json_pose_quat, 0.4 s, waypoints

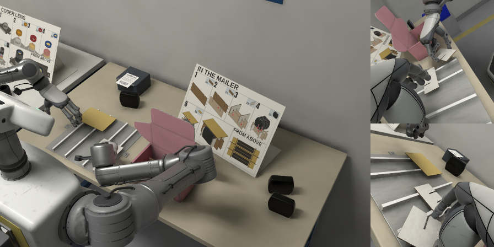R 465 167 43, 1 16 -99, 88 47 8, 37, tips 13 14 134, 16 86 135, 7 48 69, -11 45 61. L 499 407 136, 0 0 -100, -16 99 0, 104, tips 8 18 129, 25 -120 130, 7 -121 131, -11 -121 127. Base. Camera -267 -675 1257, 61 40 -68, 53 -85 -1
{"right": {"position": [0.465, 0.167, 0.043], "rotation": [0.036, -0.508, -0.858, -0.070], "gripper": 0.037, "thumb": [0.013, 0.014, 0.134], "index": [0.016, 0.086, 0.135], "middle": [0.007, 0.048, 0.069], "ring": [-0.011, 0.045, 0.061]}, "left": {"position": [0.499, 0.407, 0.136], "rotation": [0.000, -0.081, 0.997, -0.001], "gripper": 0.104, "thumb": [0.008, 0.018, 0.129], "index": [0.025, -0.120, 0.130], "middle": [0.007, -0.121, 0.131], "ring": [-0.011, -0.121, 0.127]}, "base": [0.000, 0.000, 0.000]}

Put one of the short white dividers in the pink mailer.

{"right": {"position": [0.468, 0.203, 0.045], "rotation": [0.019, -0.623, -0.781, -0.028], "gripper": 0.022, "thumb": [0.013, 0.023, 0.133], "index": [0.017, 0.078, 0.134], "middle": [0.007, 0.048, 0.068], "ring": [-0.011, 0.046, 0.060]}, "left": {"position": [0.499, 0.408, 0.136], "rotation": [0.001, -0.084, 0.996, 0.000], "thumb": [0.008, 0.019, 0.128], "index": [0.025, -0.120, 0.131], "ring": [-0.011, -0.121, 0.128]}, "base": [0.000, 0.000, -0.001]}
